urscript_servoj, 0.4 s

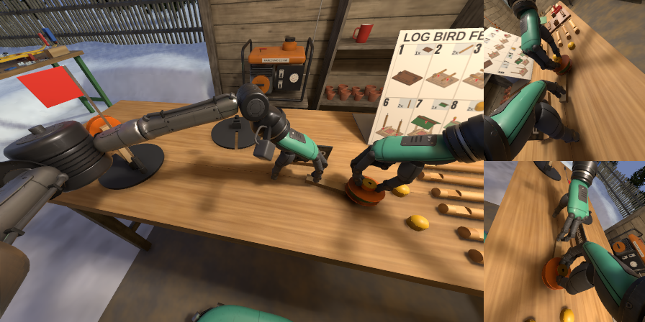R joints 133 79 -114 123 108 -54 -21, 470 -203 50, -1 0 -100, 50 86 0, 17, tips 15 31 124, 23 64 125, 8 63 124, -10 40 63, -21 39 57. L joints 96 33 -78 105 91 -61 -14, 487 -48 28, 1 -1 -100, -14 99 -2, 86, tips 15 4 125, 24 -97 125, 6 -97 125, -10 -40 66, -21 -40 59. Torso joints 124. Base. Head 11 30. Camera 214 18 356, 67 17 -72, 19 -98 -6
servoj([2.3188, 1.3749, -1.9934, 2.1402, 1.8863, -0.9382, -0.3728]) # right
rq_move(209) # right
set_thumb([0.015, 0.031, 0.124]) # right
set_index([0.023, 0.064, 0.125]) # right
set_middle([0.008, 0.063, 0.124]) # right
set_ring([-0.010, 0.040, 0.063]) # right
set_little([-0.021, 0.039, 0.057]) # right
servoj([1.6725, 0.5791, -1.3683, 1.8287, 1.5809, -1.0569, -0.2403]) # left
rq_move(26) # left
set_thumb([0.015, 0.004, 0.125]) # left
set_index([0.024, -0.097, 0.125]) # left
set_middle([0.006, -0.097, 0.125]) # left
set_ring([-0.010, -0.040, 0.066]) # left
set_little([-0.021, -0.040, 0.059]) # left
set_torso([0.124])
set_base([0.000, 0.000, 0.0000])
set_head([0.1984, 0.5165])

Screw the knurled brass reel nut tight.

servoj([2.3591, 1.4128, -2.0333, 2.2675, 1.5555, -0.9154, 0.1672]) # right
rq_move(250) # right
set_thumb([0.019, 0.060, 0.111]) # right
set_index([0.022, 0.050, 0.120]) # right
set_middle([0.006, 0.051, 0.119]) # right
set_ring([-0.010, 0.040, 0.059]) # right
set_little([-0.021, 0.040, 0.054]) # right
servoj([1.6702, 0.5709, -1.3762, 1.8164, 1.5820, -1.0646, -0.2450]) # left
rq_move(25) # left
set_thumb([0.015, 0.004, 0.124]) # left
set_index([0.024, -0.098, 0.125]) # left
set_middle([0.006, -0.098, 0.126]) # left
set_little([-0.021, -0.040, 0.058]) # left
set_base([0.000, 0.000, 0.0005])
set_head([0.1964, 0.5168])
